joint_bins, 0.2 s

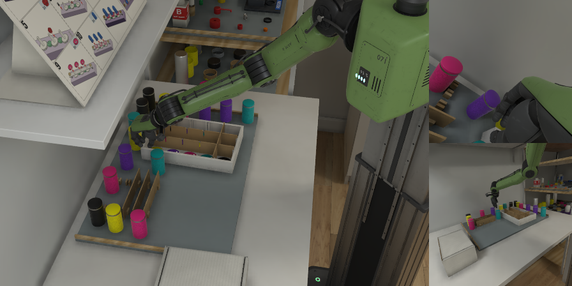R joints 3 39 65 -54 55, 411 -586 128, -13 -16 -98, 56 -83 6, 13, tips 15 33 124, 23 61 125, 6 61 126, -10 40 66. Torso joints 912. Base. Camera 970 633 1293, -42 -62 -66, -83 56 0

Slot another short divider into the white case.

128 128 128 128 128 34 128 128 128 128 128 128 128 128 128 128 128 128 128 128 128 148
